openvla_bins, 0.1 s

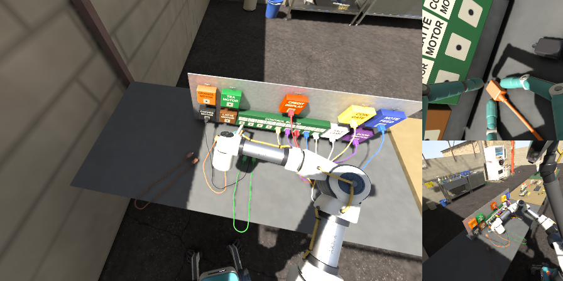R 157 -44 822, 38 -38 84, -27 83 50, 28, tips 0 -22 199, 18 9 199, -18 9 199. Base. Camera 726, 0 -46 -89

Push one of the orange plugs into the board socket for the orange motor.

128 128 128 128 128 128 47 128 128 128 128 129 128 127 129 129 128 128 128
